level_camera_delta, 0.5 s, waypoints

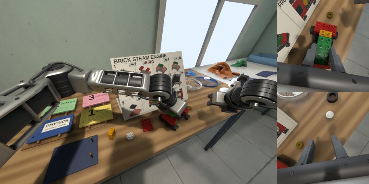R 368 305 334, 21 77 61, 95 0 -32, 41. L 161 301 299, 49 79 37, 61 0 -80, 31. Base. Camera 1131, 0 57 82, 100 0 0

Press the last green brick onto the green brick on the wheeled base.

R500500500 L503503503500500500489 B500500500
